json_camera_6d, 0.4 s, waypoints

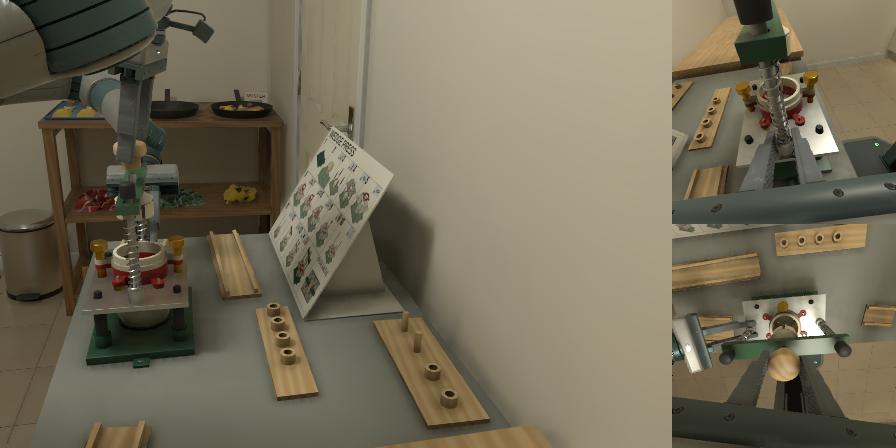R -313 -114 899, -21 92 34, 1 35 -94, 46. L -346 32 1052, 18 81 -56, -97 5 -24, 24. Base. Camera 1326, 4 -94 -35
{"right": {"position": [-0.313, -0.114, 0.899], "rotation": [0.978, 0.193, 0.085, 0.012, 0.352, -0.936], "gripper": 0.046}, "left": {"position": [-0.346, 0.032, 1.052], "rotation": [0.164, -0.586, -0.794, -0.971, 0.047, -0.236], "gripper": 0.024}, "base": [0.000, 0.000, 0.000]}

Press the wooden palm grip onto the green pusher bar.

{"right": {"position": [-0.314, -0.110, 0.900], "rotation": [0.978, 0.193, 0.085, 0.012, 0.353, -0.936], "gripper": 0.032}, "left": {"position": [-0.346, 0.032, 1.052], "rotation": [0.162, -0.586, -0.794, -0.971, 0.049, -0.235], "gripper": 0.014}, "base": [0.000, 0.000, 0.000]}
